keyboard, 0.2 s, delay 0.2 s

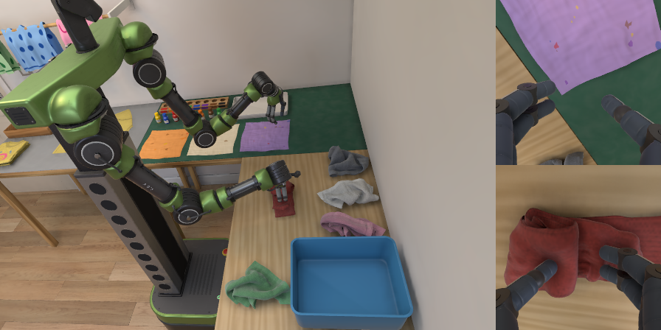R -33 1022 946, 0 99 14, 6 14 -99, 45, tips 0 -32 145, 12 31 147, -12 30 147. L -10 912 1335, 0 100 0, 64 0 77, 49, tips 0 34 145, 12 -32 147, -12 -33 147. Base. Camera 1062, -11 66 74, 99 17 0

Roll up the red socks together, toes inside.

R> r6 k1 middle 0 1 0
